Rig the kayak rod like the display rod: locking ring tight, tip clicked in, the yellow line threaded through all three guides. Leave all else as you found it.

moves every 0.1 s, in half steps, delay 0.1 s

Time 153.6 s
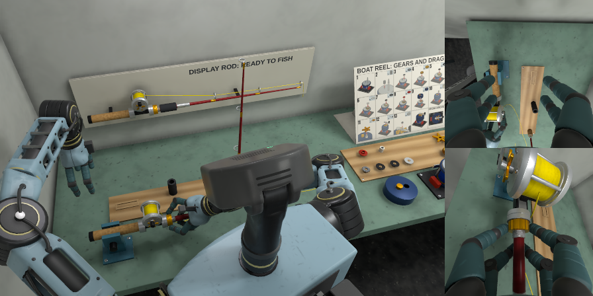C544 R463724404427567514476456587025t519479630i519521630m481504630r481495630e574693424 L403684409499600500473500596075t518546631i519455631m481454631r481546631e410631333

Rr500542459
Rt500533482i500452465r500542459
hold
Rt500532483
R503498500494500500500
R501498498489500498500
R501500498478500494500
R501500498468500491500
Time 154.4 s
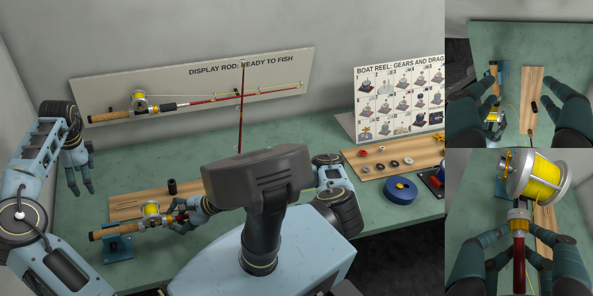C544 R463724404428569511476461589024t519480629i519521630m481504630r481495630e574692424 L403684409499600500473500596075t518546631i519455631m481454631r481546631e410631333

R503500497461500490500
R503498497455500490500
R503498497454500489500
R503498497452500488500e496484507
R503498497452500488500
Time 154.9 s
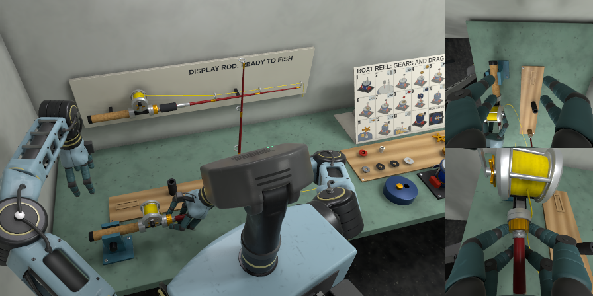C544 R463724403434574489474491596024t519480629i519521630m481504630r481495630e574689425 L403684409499600500473500596075t518546631i519455631m481454631r481546631e410631333

R503498497452500488500
R503498497452500488500
R503498497452500488500
R503498497452500488500
R503498497452500488500
